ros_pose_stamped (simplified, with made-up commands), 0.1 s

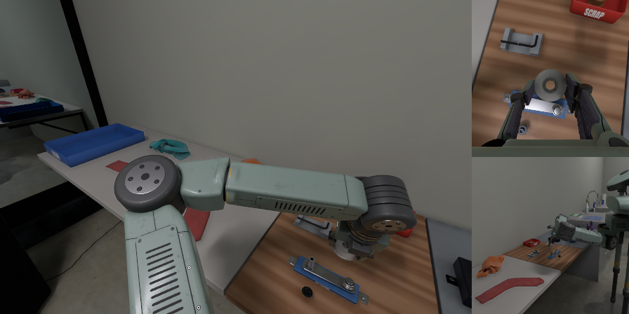R 653 -177 91, 45 -10 -89, -21 -98 0, 53. Base. Camera 246 18 524, 87 18 -46, 20 -98 0
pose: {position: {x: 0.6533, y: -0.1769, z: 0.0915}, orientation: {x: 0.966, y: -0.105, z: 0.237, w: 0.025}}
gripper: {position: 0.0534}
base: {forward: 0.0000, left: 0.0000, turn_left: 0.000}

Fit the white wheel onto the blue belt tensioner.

pose: {position: {x: 0.6376, y: -0.1301, z: 0.0915}, orientation: {x: 0.970, y: -0.042, z: 0.238, w: 0.009}}
gripper: {position: 0.0442}
